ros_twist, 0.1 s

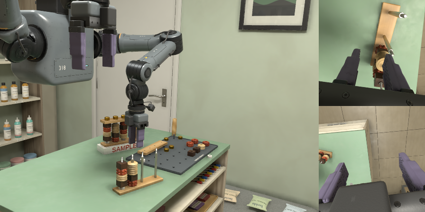R 511 -428 515, 0 0 -100, 0 -100 0, 94. L 350 49 169, 0 0 -100, 91 -42 0, 42. Base. Camera 926 -977 563, -41 89 -20, 90 43 4

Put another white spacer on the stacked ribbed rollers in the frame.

right_twist: {linear: {x: 0.000, y: 0.000, z: 0.000}, angular: {x: 0.00, y: 0.00, z: 0.00}}
right_gripper: {position: 0.094}
left_twist: {linear: {x: -0.072, y: 0.213, z: -0.066}, angular: {x: 0.00, y: 0.00, z: 0.00}}
left_gripper: {position: 0.033}
cmd_vel: {linear: {x: 0.000, y: 0.000}, angular: {z: 0.00}}
